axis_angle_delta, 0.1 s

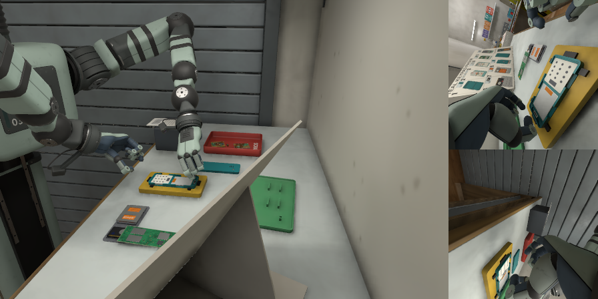R 334 86 55, 74 21 -64, -28 96 -1, 28, tips 13 11 90, 13 67 92, 5 37 62, -8 34 55. L 466 131 34, 34 2 -94, -30 95 -9, 7, tips 14 -25 91, 15 -54 92, 5 -37 62, -8 -34 55. Base. Camera 773 -390 376, -37 83 -41, 91 41 1

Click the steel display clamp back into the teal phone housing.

right position: 0.0 0.0 0.0; gripper: 2.8; thumb: 0.0 0.0 0.0; index: 0.0 0.0 0.0; middle: 0.0 0.0 0.0; ring: 0.0 0.0 0.0
left position: -0.7 -1.4 0.7; rotation: 0.20 0.18 -0.96 8.5; gripper: 2.2; thumb: -0.1 1.2 0.0; index: -0.1 -1.1 -0.1; middle: 0.0 0.0 -0.1; ring: 0.0 0.0 0.0
base: 0.0 0.0 0.0
